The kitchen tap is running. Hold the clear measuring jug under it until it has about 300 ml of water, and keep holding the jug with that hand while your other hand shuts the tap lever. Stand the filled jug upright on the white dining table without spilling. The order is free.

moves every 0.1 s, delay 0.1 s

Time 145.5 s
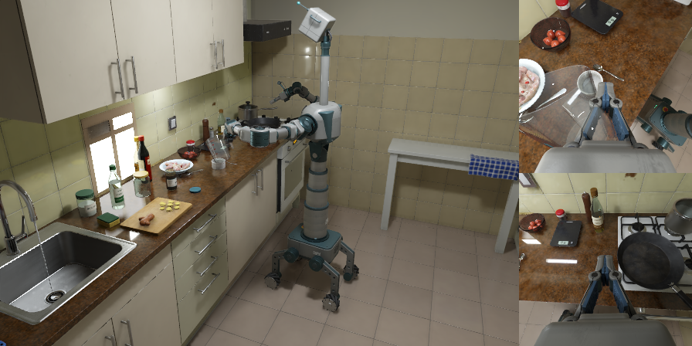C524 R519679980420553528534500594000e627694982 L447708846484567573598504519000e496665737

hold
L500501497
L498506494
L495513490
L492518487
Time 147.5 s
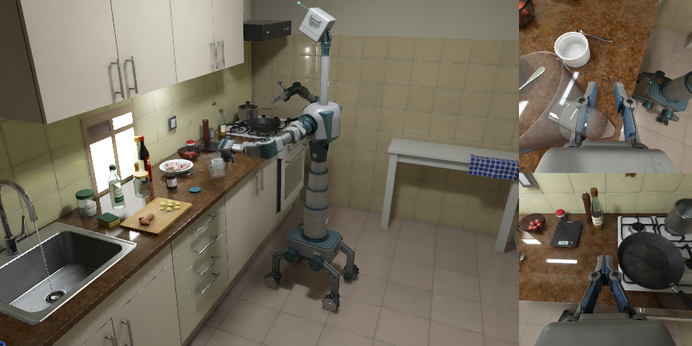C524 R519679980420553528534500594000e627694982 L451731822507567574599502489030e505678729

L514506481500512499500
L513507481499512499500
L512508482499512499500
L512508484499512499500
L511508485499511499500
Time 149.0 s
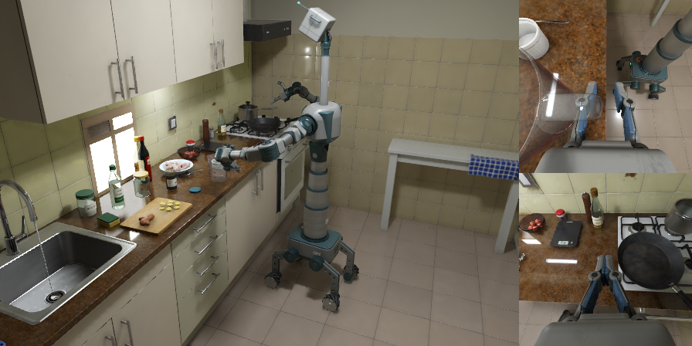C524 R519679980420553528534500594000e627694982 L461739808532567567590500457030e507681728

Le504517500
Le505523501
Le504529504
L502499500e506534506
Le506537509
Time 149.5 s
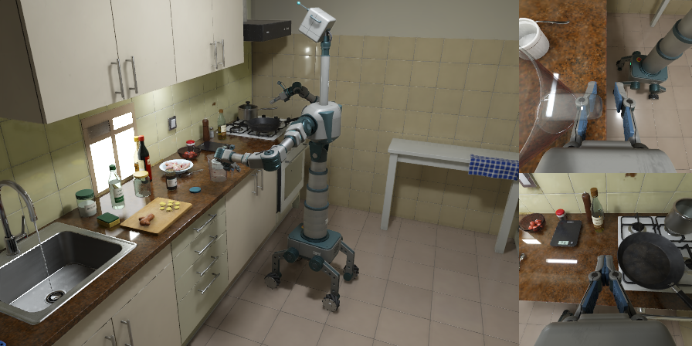C524 R519679980420553528534500594000e627694982 L461738808532567567590500457030e510693728

Le505538512
Le504538515
Le504538518
Le502530517
hold
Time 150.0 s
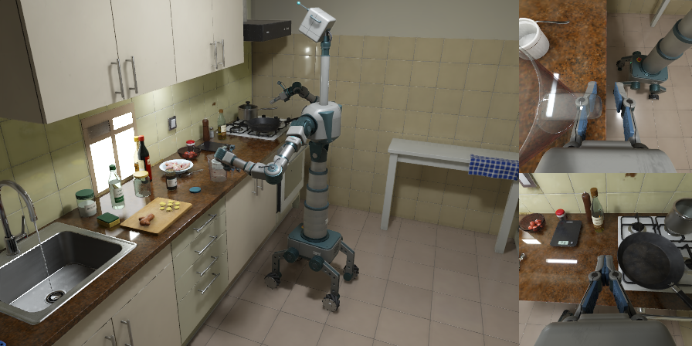C524 R519679980420553528534500594000e627694982 L461739808532567567590500457030e514714735

hold
hold
L499498501500498499500
L495498502500496499500
L493498500500496500500
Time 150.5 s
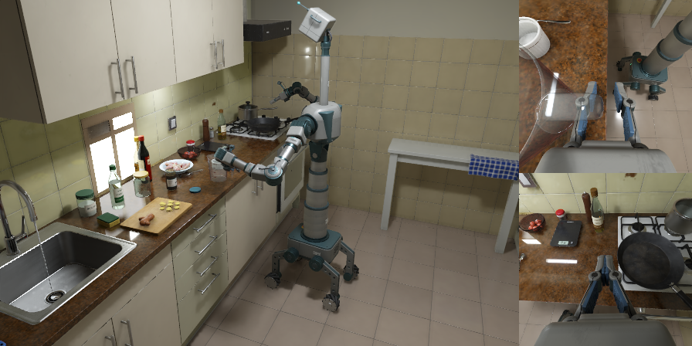C524 R519679980420553528534500594000e627694982 L460738808531567568591499458030e514717737

L493497496500496501500
L495496493
L497497493
L499498496
L501498499
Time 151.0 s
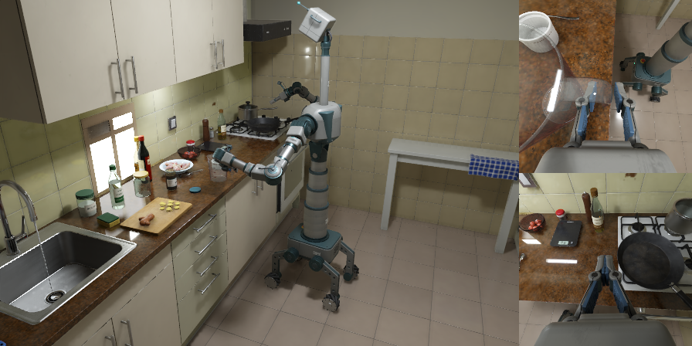C524 R519679980420553528534500594000e627694982 L456738805528567569593500463030e513716737

hold
hold
L501498500500500500470
hold
hold
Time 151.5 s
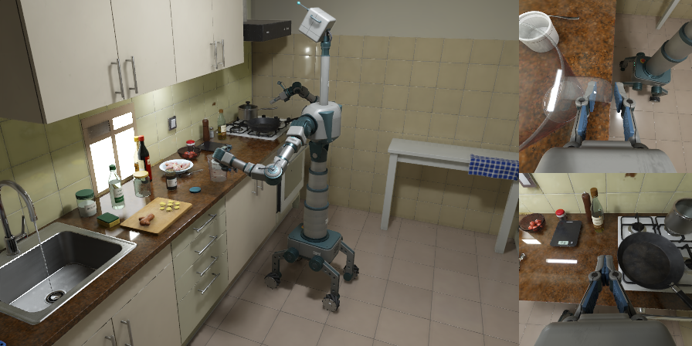C524 R519679980420553528534500594000e627694982 L456738805528567569593500463030e513716737

hold
hold
hold
hold
hold
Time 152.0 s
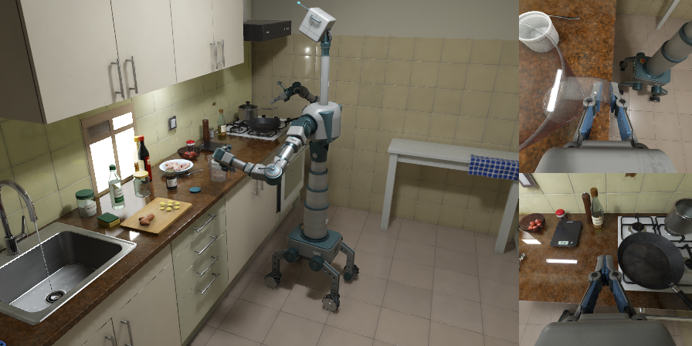C524 R519679980420553528534500594000e627694982 L456738805528567569593500463009e513716737

hold
hold
hold
hold
hold
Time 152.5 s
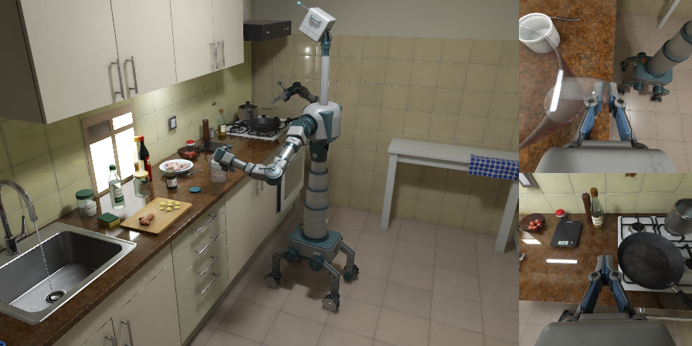C524 R519679980420553528534500594000e627694982 L456737805527567569593501462008e514716737

hold
hold
hold
L502497500499500498500
L502494500
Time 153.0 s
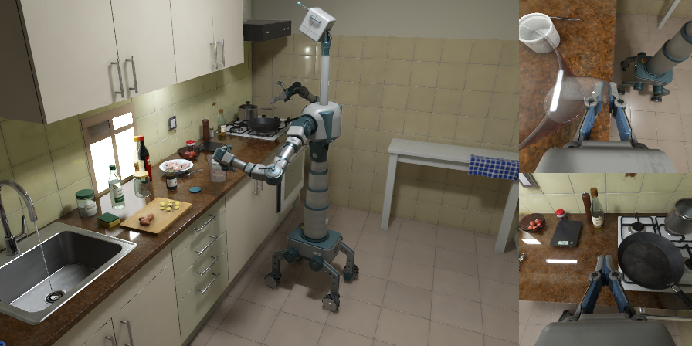C524 R519679980420553528534500594000e627694982 L456737805527567569593501462008e514716737

L502488502
L503482506500499499500
L505477513
L506473519500498500500
L507471527500497501500
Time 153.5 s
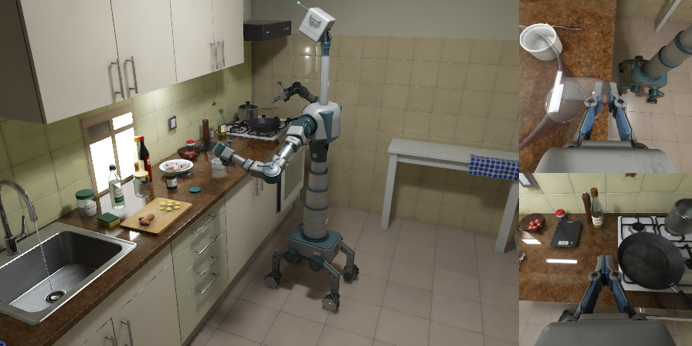C524 R519679980420553529534500594000e627694982 L458730810528567568593498464008e511714736

L509471534501497501500e487497507
L511472539501497501500e485498510
L512475543501496501500
L512479546501495502500
L513483547502495502500
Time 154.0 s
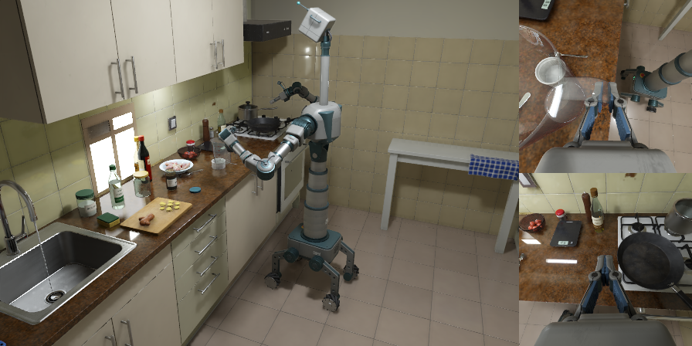C524 R519679980420553529534500594000e627694982 L463716830523568569595498470008e504710740

L513486548502496501500
L513487549502496501500
L513488549501495502500e479512535
L513489549501495502500
L514488550501495501500
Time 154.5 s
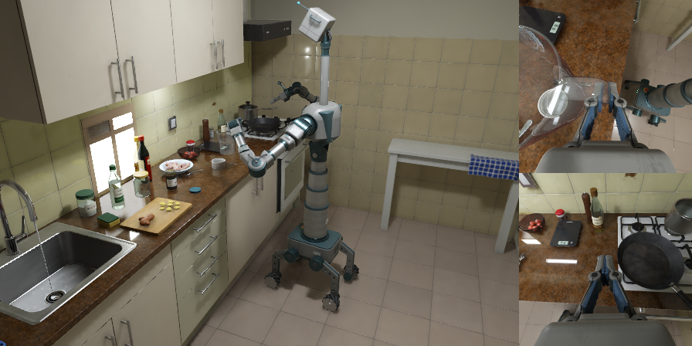C524 R519679980420553529534500594000e627694982 L469710856516568571598500478008e493712753

L514488549501496501500
L514488550502496502500
L513489550502495502500
L513489549501495502500
L513489548501495502500e490502553
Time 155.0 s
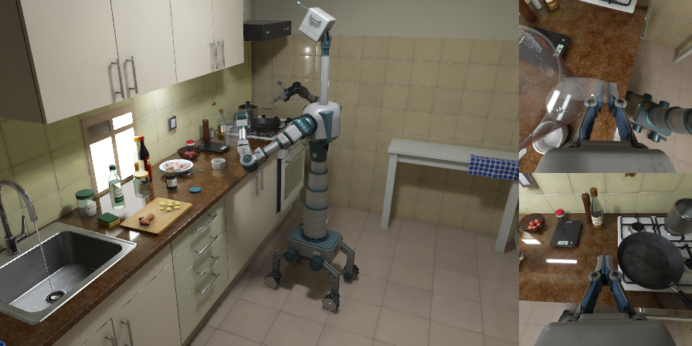C524 R519679980420553529534500594000e627694981 L476705884509568573599501486008e482715778

L513489547501496501500
L513489545501496501500
L511490539501496502500
L509492530501497502500
L506494520501498501500
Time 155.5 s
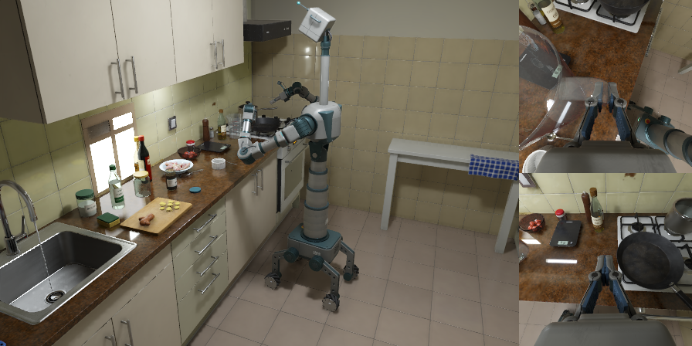C524 R519679980420553528534500594000e627694982 L482701908502568573600503494008e478714804

L504495511
L502496504
hold
hold
hold
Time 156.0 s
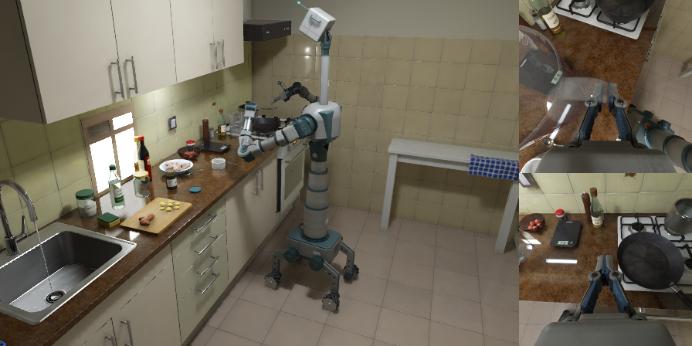C524 R519679980420553528534500594000e627694982 L484700913501567574600503495008e478713810

hold
L500499498
L500499497
hold
L500498498
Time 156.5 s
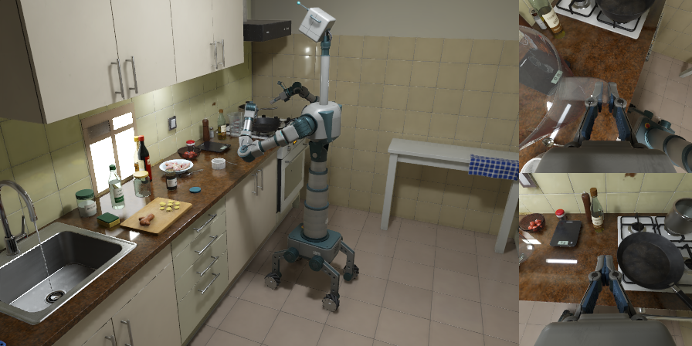C524 R519679980420553528534500594000e627694981 L484700912501567574600503495008e478713810

L500498498
hold
hold
B500503501
B500508501
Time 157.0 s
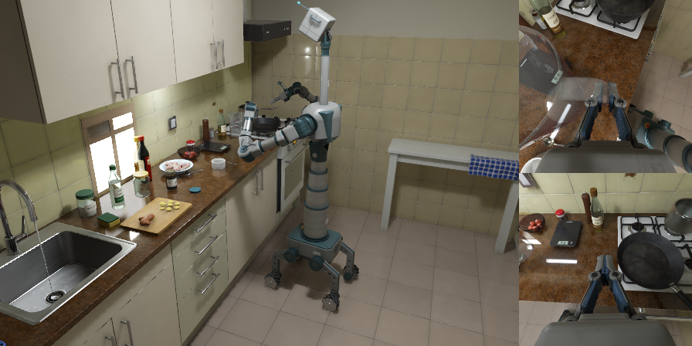C524 R519679980420553528534500594000e627694982 L483700912501567574600503495008e478713810

B500515502
B501521503
B501526504
B501531505
B500537507
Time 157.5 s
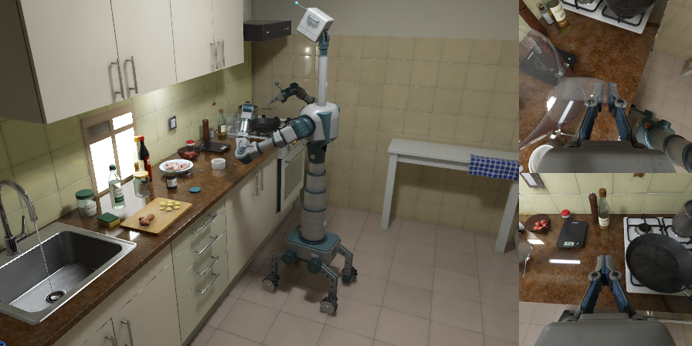C524 R512679971420553527532500595000e619694975 L477700902500568574600503496008e474713800

B500542507
B501546508
B501550509
B501554509
B501559509
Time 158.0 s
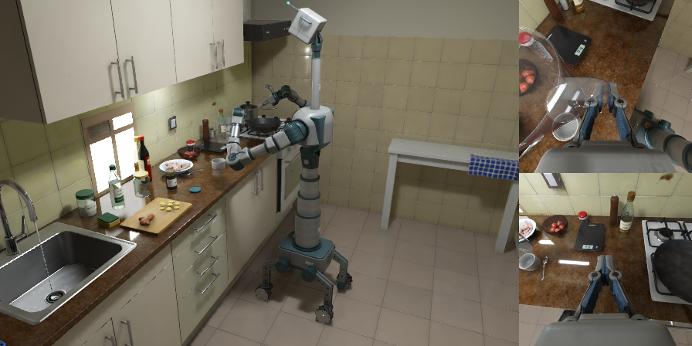C524 R495679947419553525529500596000e603694955 L462700877498567574600503500008e462713777

B501562510
B501565511
B501567512
B501570512
B501571512
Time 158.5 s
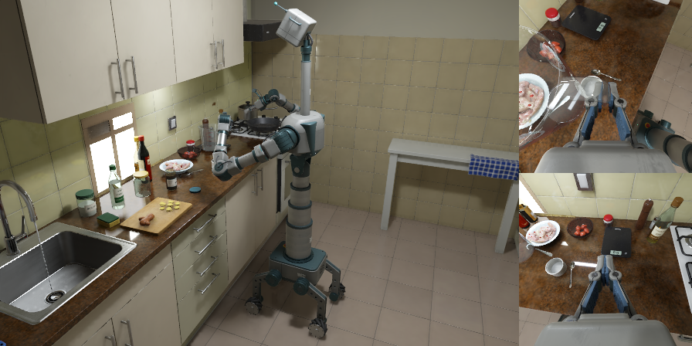C524 R472679912418553522525500597000e581694926 L442700842495567574600503504008e447713742

B501572512
B501573512
B501572512
B501572512
B501572512
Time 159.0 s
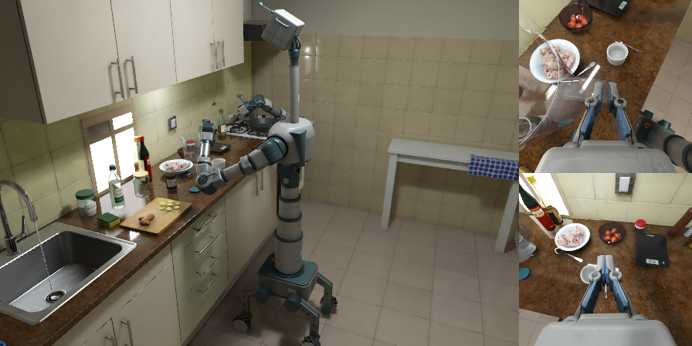C524 R448679873417553518521500598000e557694892 L421700800492567573600503508008e431713702

B501570512
B501569512
B501566511
B501564511
B501560510
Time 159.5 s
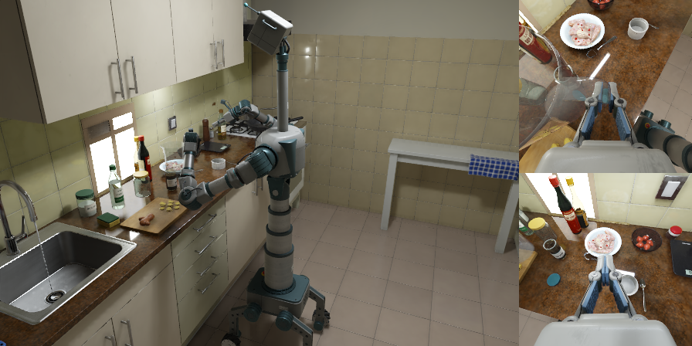C524 R429679837417553514517500599000e535694857 L405700764489567573599503512008e418713663

B501557509
B501553509
B501549509
B501544508
B500539507
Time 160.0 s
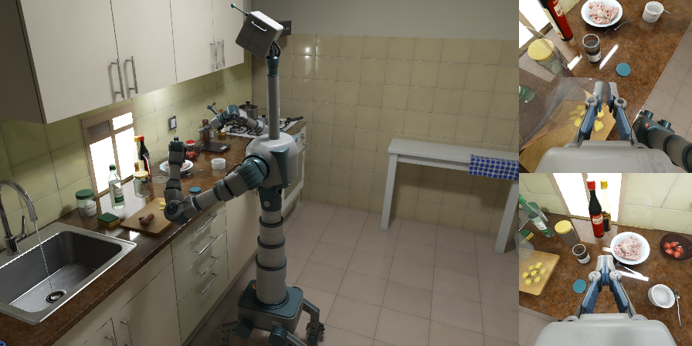C524 R412679802416553511513500599000e518694829 L391700729486567573599503516008e408713631

B500534506
B501529505
B501523503
B500517502
B500512502
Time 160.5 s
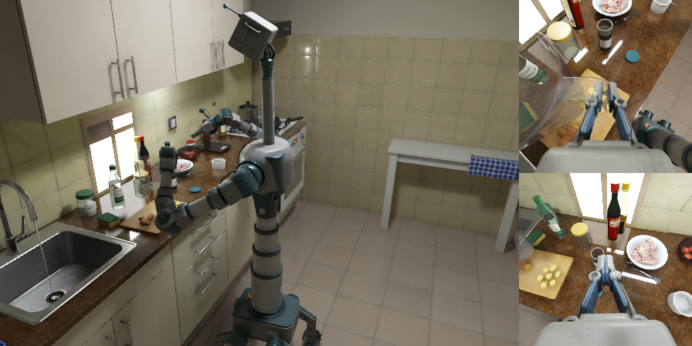C524 R404679785416553510511500599000e509694813 L384700711485567572598503518008e403713612

B500506502
B501503501
B502507501
B504514502
B506522504
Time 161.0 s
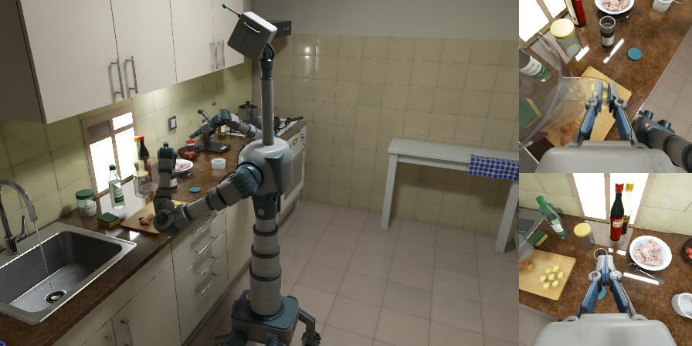C524 R402679783416553509511500599000e507694809 L383700708484568572598504518008e402713607

B508529505
B509536506
B511542508
B512547509
B514551509
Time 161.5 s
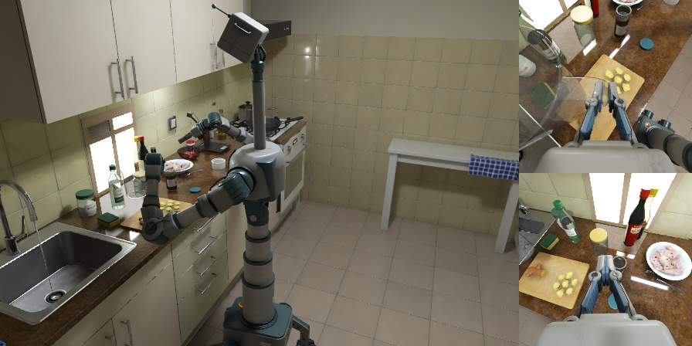C524 R388679763415553507508500600000e492695794 L371700688482567572598503521008e394713589

B515555510
B516559511
B516562512
B517565513
B518568513
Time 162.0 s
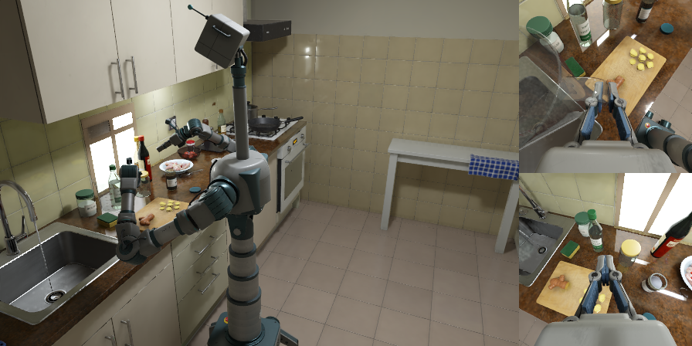C524 R367679730415553503504500600000e470694766 L353700654479568571597503525008e380713558

B518569513
B518569513
B518568512
B517566512
B517564512
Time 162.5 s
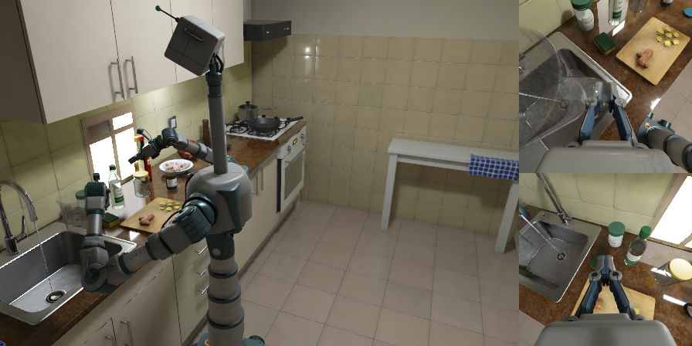C524 R343679689415553499499500600000e445694731 L333700613476567570595503530008e364713519

B516562512
B516559511
B514555511
B513550510
B512544508
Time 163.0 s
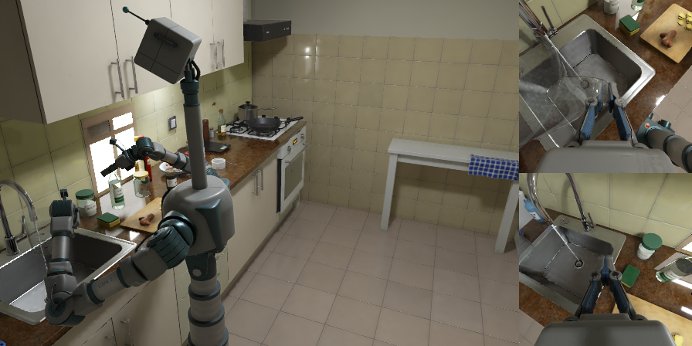C524 R324679654415553496495500600000e425694700 L317700577473567569594503534008e352713485

B511539507
B509533506
B507526505
B505519504
B503512502
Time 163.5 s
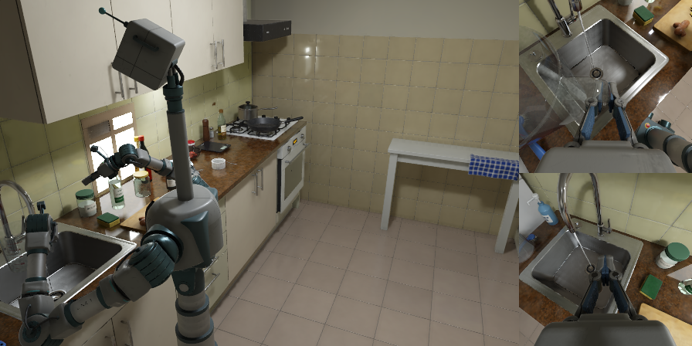C524 R314679633416553494493500600000e413694680 L309700556471567568593503536008e346713463

hold
hold
hold
hold
hold
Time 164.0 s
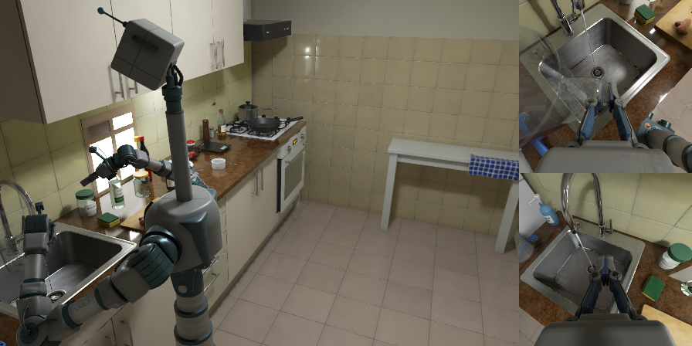C524 R313679632416553494492500600000e412694677 L308700556471567568593503536008e345713460

hold
hold
hold
hold
hold
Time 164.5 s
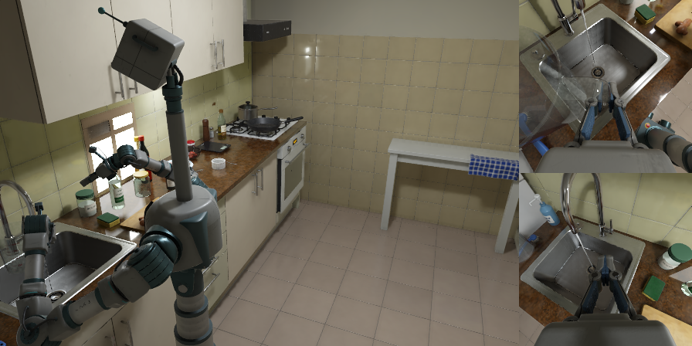C524 R313679632415553493492500600000e411694677 L308700555471567568593503536008e345713460

R499500499 L500502502
R496502499 L499506506
R492506499500501500500 L497512513
R487509499500502500500 L495518519
R482513499500502500500 L494525525
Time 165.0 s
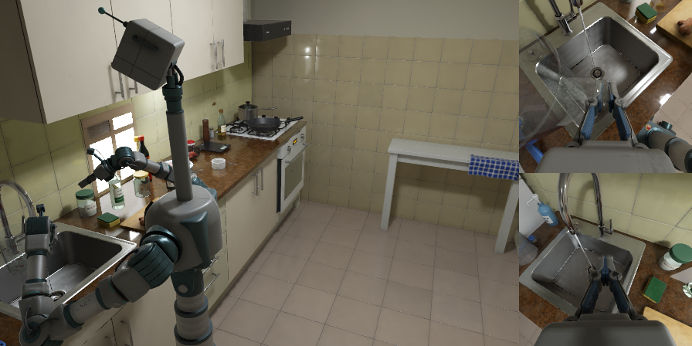C524 R311681632415553494493500600000e410696676 L307703559471567568593503536008e345714462

R478515498500502500500 L492531530500499502500
R474519498500503500500 L492534533
R471521499500504500500 L492534534
R470522499500504500500 L491534533500500502500
R470521498501503500500 L491534533
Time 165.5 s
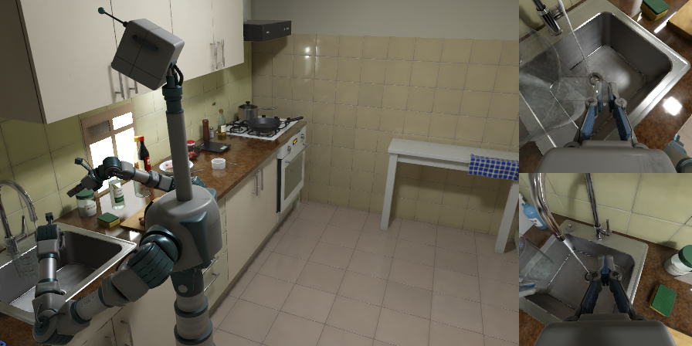C524 R296693632416554499499501600000e401703671 L302723578470567568593504536008e347721474

R470521498501503500500 L492531533
R470522498500504501500 L492529532
R470522498500504501500 L492527531
R471522498500503500500 L492526531
R474519498500503500500 L493524530
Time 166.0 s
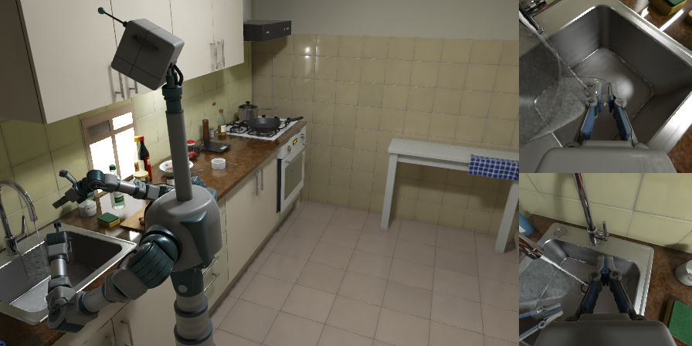C524 R278706632416554504505500600000e390710662 L297741597470567568593505536008e349724489

R477516499500503500500 L493523529
R481513498 L494519525
R486509498500502501500 L496514519
R491506499 L498509513
R495503499 L499504507
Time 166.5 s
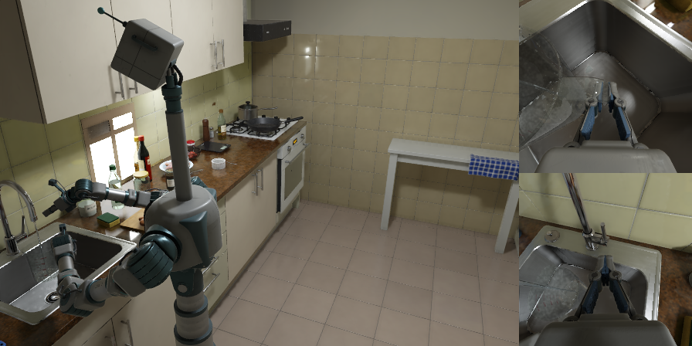C524 R268714631417555507508500600000e383713654 L293752610470567568593505536008e351722504

hold
L501498499
L501497499
hold
hold
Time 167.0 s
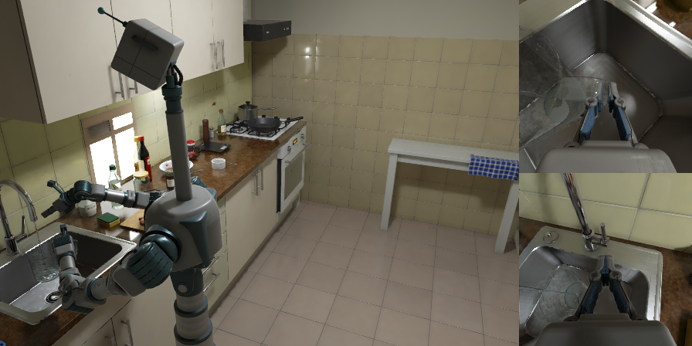C524 R266716631416554507509500600000e382713653 L292754612470567568593505537008e352722507

hold
R501497498
R502496497
hold
hold
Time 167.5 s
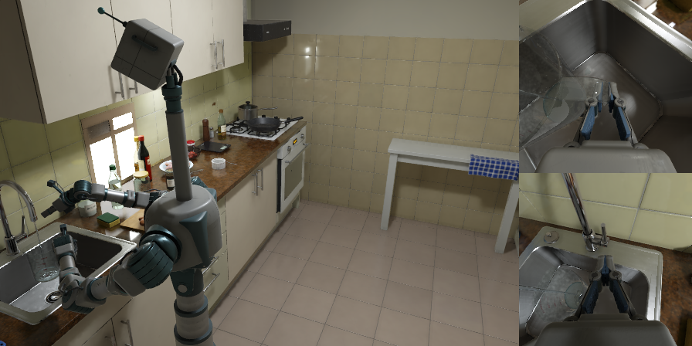C524 R266715631416554507509500600000e382713653 L292754612470567568593505537008e352722507

hold
hold
hold
hold
hold
